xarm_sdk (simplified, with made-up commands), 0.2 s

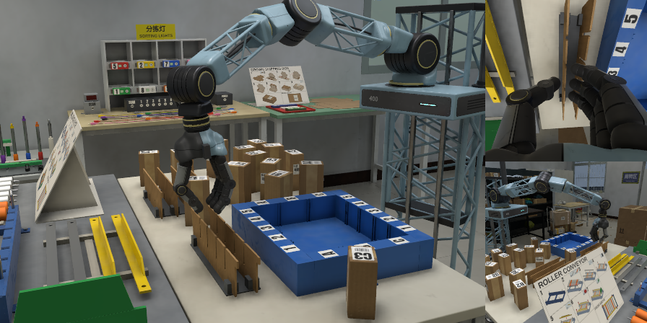R 944 75 161, -9 2 -100, -95 30 9, 15, tips 0 -23 176, 30 16 178, 0 16 178, -30 16 178. Camera 1575 1032 548, -59 -77 -25, -79 61 -2
arm.set_servo_cartesian([944.2, 75.5, 160.7, 174.6, -0.4, -107.6])
arm.set_gripper_position(86)
arm.move_thumb(0.0, -22.6, 175.7)
arm.move_index(30.3, 16.0, 178.0)
arm.move_middle(0.0, 16.1, 178.0)
arm.move_ring(-30.3, 16.1, 178.0)

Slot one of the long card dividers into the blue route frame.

arm.set_servo_cartesian([943.1, 77.8, 142.8, 174.6, -0.4, -107.6])
arm.set_gripper_position(62)
arm.move_thumb(0.0, -19.8, 175.5)
arm.move_index(30.3, 16.0, 177.7)
arm.move_middle(0.0, 16.0, 177.7)
arm.move_ring(-30.3, 16.0, 177.7)
